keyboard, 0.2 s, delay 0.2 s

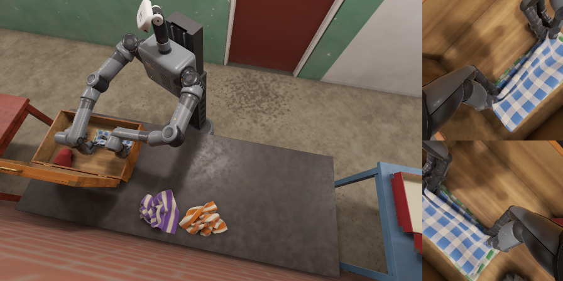R -708 1197 472, 13 73 67, 6 67 -74, 0, tips 16 37 124, 24 51 125, 6 54 126, -13 48 121. L -513 1196 455, 12 73 67, 29 -67 68, 0, tips 14 -42 123, 24 -53 125, 6 -56 126, -13 -48 121. Base. Camera 1999, 2 92 39, 100 -3 0

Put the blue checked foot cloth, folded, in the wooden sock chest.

L> d1
